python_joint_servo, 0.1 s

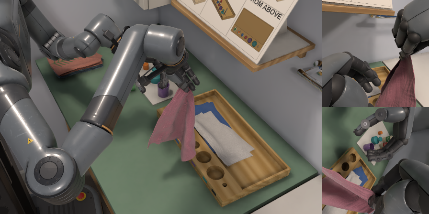R joints 23 69 -11 130 81 -76 -54, 527 -229 347, 50 -20 -84, -4 97 -25, 0, tips 21 53 119, 25 63 128, 6 39 119, -13 48 121. L joints 18 12 -53 125 0 -73 86, 452 -138 301, 3 -71 -70, -100 -4 0, 44, tips 17 -16 123, 26 -77 125, 6 -77 124, -15 -78 121. Torso joints 744. Camera 261 -930 991, 19 70 -69, 96 -27 -1
right.servo_j([0.408, 1.197, -0.192, 2.266, 1.414, -1.334, -0.944])
right.gripper.move(0.000)
right.move_thumb(0.021, 0.053, 0.119)
right.move_index(0.025, 0.063, 0.128)
right.move_middle(0.006, 0.039, 0.119)
right.move_ring(-0.013, 0.048, 0.121)
left.servo_j([0.319, 0.213, -0.919, 2.185, 0.003, -1.267, 1.493])
left.gripper.move(0.044)
left.move_thumb(0.017, -0.016, 0.123)
left.move_index(0.026, -0.077, 0.125)
left.move_middle(0.006, -0.077, 0.124)
left.move_ring(-0.015, -0.078, 0.121)
torso.move(0.744)

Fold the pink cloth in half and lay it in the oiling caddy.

right.servo_j([0.406, 1.197, -0.191, 2.267, 1.414, -1.334, -0.943])
right.move_thumb(0.022, 0.076, 0.105)
right.move_index(0.022, 0.026, 0.112)
right.move_middle(0.006, 0.038, 0.119)
right.move_ring(-0.013, 0.047, 0.121)
left.servo_j([0.301, 0.232, -0.915, 2.227, -0.001, -1.294, 1.488])
left.move_thumb(0.017, -0.017, 0.123)
left.move_index(0.027, -0.077, 0.125)
